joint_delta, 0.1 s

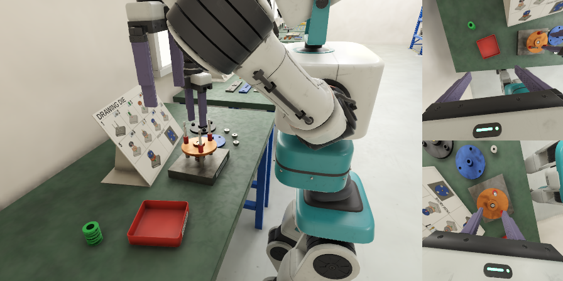R joints 106 23 -91 100 -74 93 21, 416 -55 1037, 0 0 -100, -83 55 0, 56. L joints 145 46 -106 96 131 -110 53, 366 238 1236, 0 0 -100, 0 -100 0, 128. Torso joints 369. Base. Camera 112 724 1394, 28 -84 -47, -96 -29 -5

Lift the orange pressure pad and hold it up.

R467504478518464468509500 B500500500
